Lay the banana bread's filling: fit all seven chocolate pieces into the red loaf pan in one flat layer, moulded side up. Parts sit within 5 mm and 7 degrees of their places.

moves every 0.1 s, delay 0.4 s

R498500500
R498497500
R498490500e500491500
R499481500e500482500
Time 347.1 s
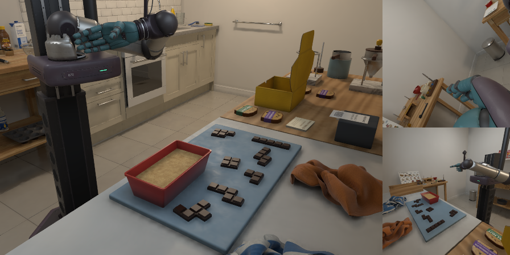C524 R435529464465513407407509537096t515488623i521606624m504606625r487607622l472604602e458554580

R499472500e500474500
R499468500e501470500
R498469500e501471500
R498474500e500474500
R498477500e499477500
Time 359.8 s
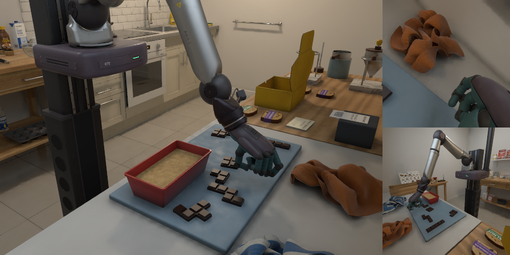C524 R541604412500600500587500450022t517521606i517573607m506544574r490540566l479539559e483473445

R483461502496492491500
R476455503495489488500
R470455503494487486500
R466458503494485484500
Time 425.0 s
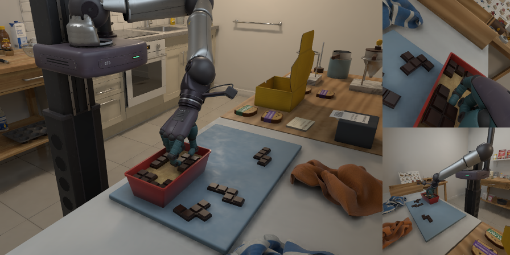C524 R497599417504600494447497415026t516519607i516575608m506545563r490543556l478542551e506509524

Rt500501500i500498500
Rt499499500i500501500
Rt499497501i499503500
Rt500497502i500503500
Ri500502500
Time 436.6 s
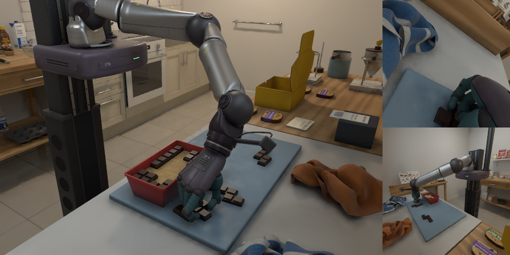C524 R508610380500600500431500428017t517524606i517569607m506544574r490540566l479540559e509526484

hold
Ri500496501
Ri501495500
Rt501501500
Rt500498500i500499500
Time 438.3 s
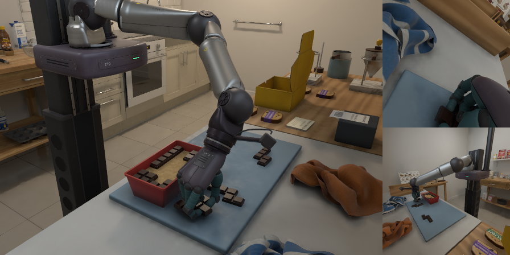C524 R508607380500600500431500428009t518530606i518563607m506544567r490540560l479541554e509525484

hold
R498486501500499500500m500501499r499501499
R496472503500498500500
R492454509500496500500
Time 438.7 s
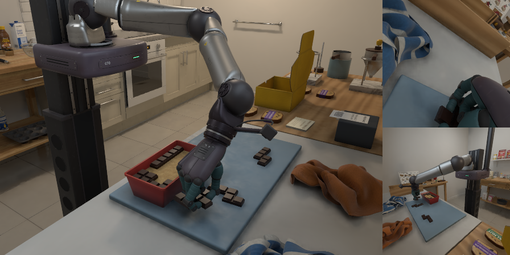C524 R508603380500600500431500428009t518530606i518563607m506544564r490541557l478541552e510523485

R487446517501495500500r500502499
R480446527501493500500e501459534
R474453536501492501500
R468469544501490501500
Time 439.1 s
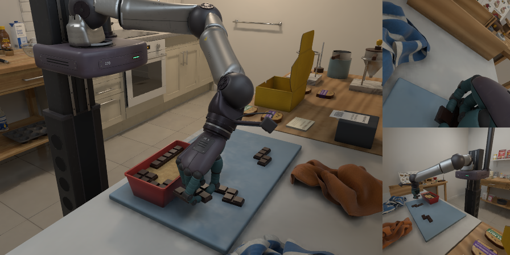C524 R507597381500600499432500427009t518530606i518563607m506545562r490542556l478542551e510520486

R465486548501489501500
R466511546501490501500
R471531539501492501500
R480541525501495501500e499510511
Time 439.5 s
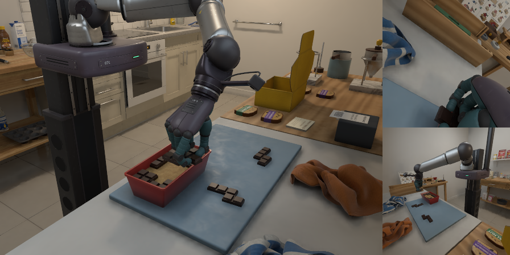C524 R501580390500600500438500421009t518530606i518563607m506545562r490543556l478542551e510506497

R489541513501497501500
R495528505
hold
hold
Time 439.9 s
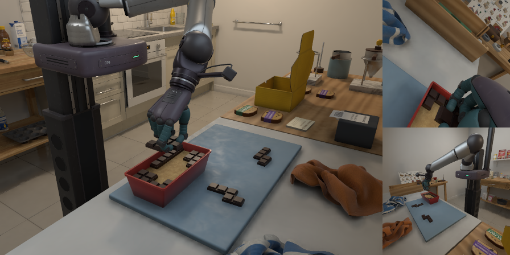C524 R490584405499600501448501415009t518530606i518563607m506545562r490543556l478542551e508497510

hold
hold
R499504500499500500500
R499508500
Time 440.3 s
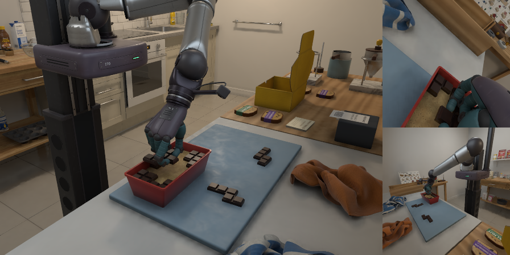C524 R489593408498600502449501414009t518530606i518563607m506545562r490543556l478542551e508501511

R499512500499501499500
R499512500
R498510499
R498507499500500500500
hold
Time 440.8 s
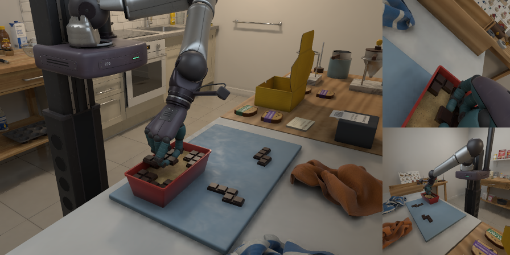C524 R489594408498600501449500414009t518530606i518563607m506545562r490543556l478542551e509502511

R499501500
hold
hold
R499503500
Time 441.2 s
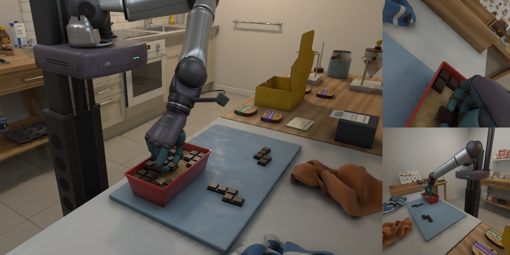C524 R489598408499600501448500414009t518530606i518563607m506545562r490543556l478542551e509504510

R499506500
R499506500
R499503500
hold
hold
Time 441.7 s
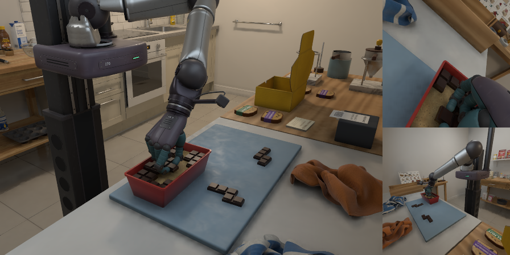C524 R489599408499600501448500414009t518530606i518563607m506545562r490543556l478542551e509505510

Rt499504498i501495498
R499500500t499501499i500498499
Rt500499500i500501500
Rt500496501i499503500
Ri500503500
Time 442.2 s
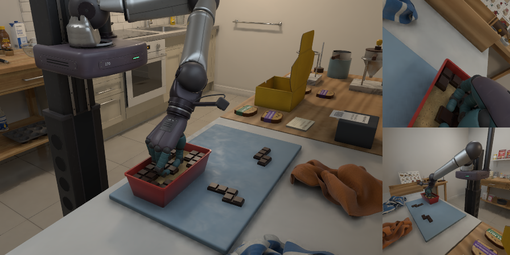C524 R489600408499600501448500414009t518530606i518563607m506545562r490543556l478542551e509506510

Rt500498500
R498499500m500499504r500498504l500498502
R498496500m500499506r500499503l501497503
R499490500500499500500m500500507r500498507l500498505
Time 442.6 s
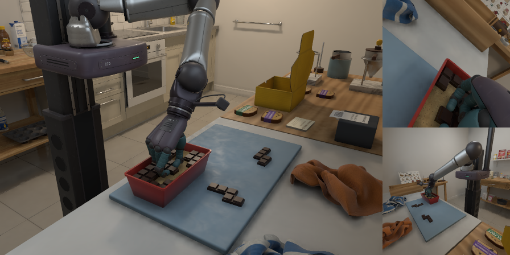C524 R489600408499600501448500414012t517528607i517565608m506545562r490543556l478542551e509506510

R499477501500496500500m500500506r500500504
R499466503500490500500m500500505r500500504l500500502
R499467510500481499500m500500504r500500502l501500502e489444501
R500476516500474498500r500500502
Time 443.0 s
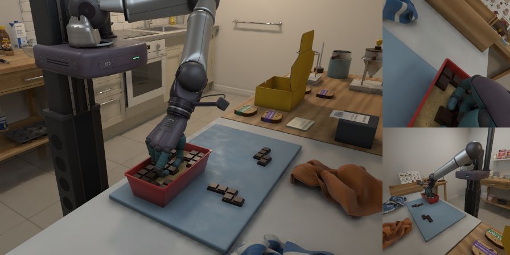C524 R489600408499600501448500414014t517526607i518567608m506544566r490542558l478540553e509506510

R499487515499478499500r500500502l501500502
R499493508499487500500l500500502
Rr500499501
R499500501500499500500
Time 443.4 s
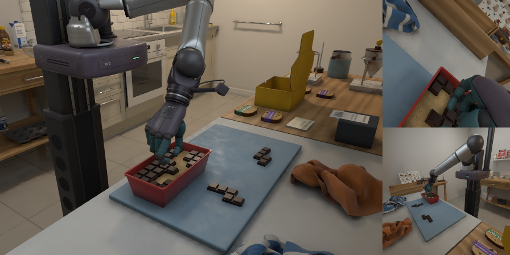C524 R489591409499600501457500410014t517526607i518567608m506544573r490541563l478539557e507495511

hold
R498500500
R499500499500499500500t499496500i499505500
R502500498500493500500t498489502i498513503
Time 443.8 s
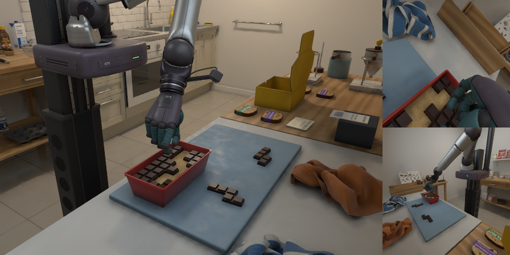C524 R489588413500600500476500403014t517526607i518567608m506544574r490541566l479539559e503479507

R505501496501485500500t498489503i498512503
R512501492501477500500t499491502e458434409
R520500487500471499500e450443403
R529500483499467499500e452464413
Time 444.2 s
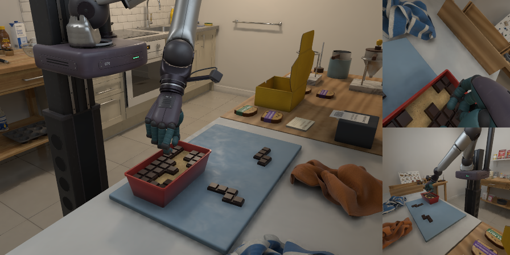C524 R489588413500600500476500403016t517525607i517568608m506544574r490540566l478539559e503478506

R535501482499464498500e456481423
R538504481500463498500e459493428
R539507480500462498500e461502432
R538510480501463499500e462511434
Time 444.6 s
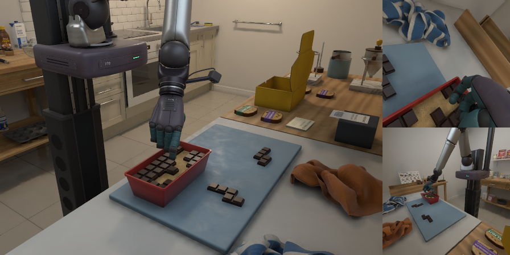C524 R493589411499600501498501400034t516513609i515580611m506544574r490540566l478539559e492461482

R538513480501463499500
R537516480501463500500
R536520480500463499500
R531524482500467499500
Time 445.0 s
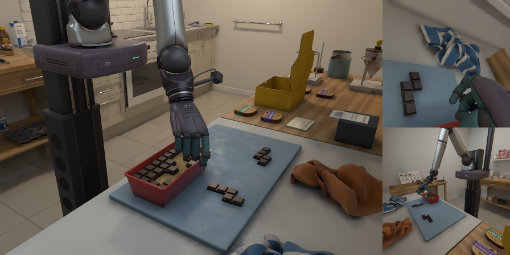C524 R505590404500600499540500408034t516513609i515580611m506544574r490540566l478539559e478456458

R523528486500475499500
R514525492501484500500
R506518498501492500500
hold
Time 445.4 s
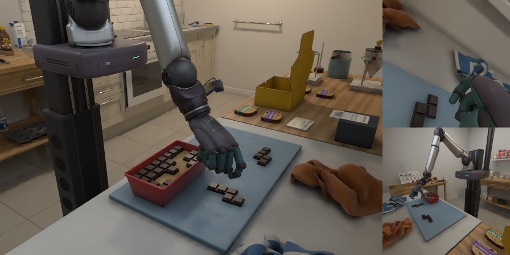C524 R519595397500600500575500434034t516513609i515580611m506544574r490540566l478539559e465464437

hold
hold
hold
hold
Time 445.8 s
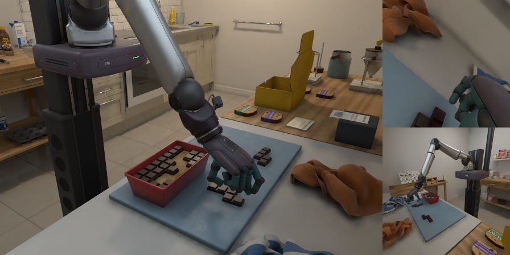C524 R526602393500600500589500453034t516513609i515580611m506544574r490540566l478539559e456476423

hold
R499500502
hold
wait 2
R500504501
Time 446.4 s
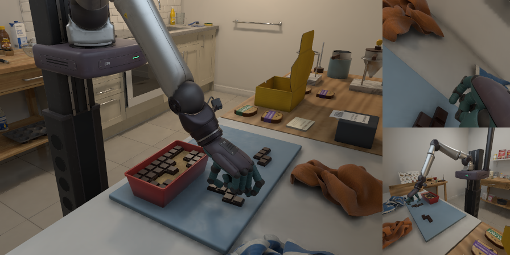C524 R526603393501600500589499454034t516513609i515580611m506544574r490540566l478539559e456477422

R501509500
R501514500
R500515500
R499513501
R499508500499500500500
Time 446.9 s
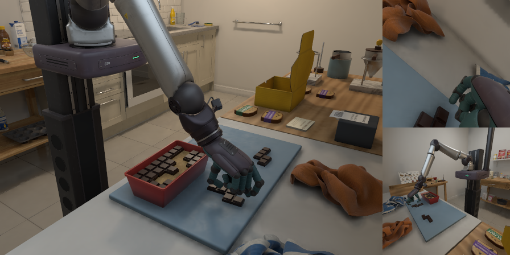C524 R526604393501600500589500454034t516513609i515580611m506544574r490540566l478539559e456478422

R499504501
hold
R499501501
hold
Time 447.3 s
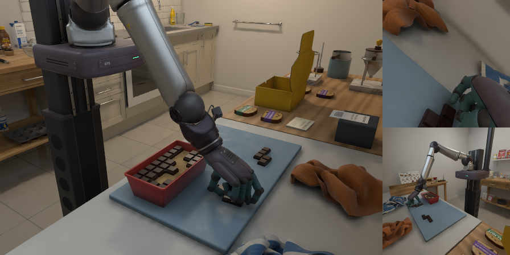C524 R526609393501600500589500454034t516513609i515580611m506544574r490540566l478539559e457482421

hold
R499502501t501505497i501495497
R499503501t501506497
hold
Rt500502500
Rt499502500i500497500m500500499
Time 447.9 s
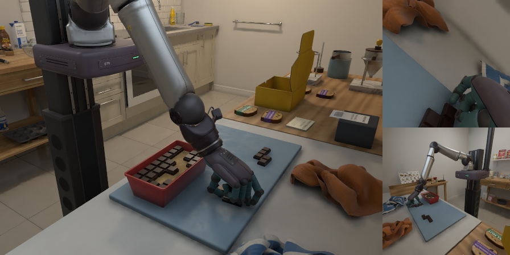C524 R526610393501600499589499454034t516513609i515580610m506544574r490540566l478539559e458482421

Rt500504500i501494499m500500497r500500497l501501498
Rt500506499i501493498
Rm500500497r500500497l501500497
R500497501t501507498i501493498m500500497r500500497l501500498
R500493501t501507499m500500497l500500498
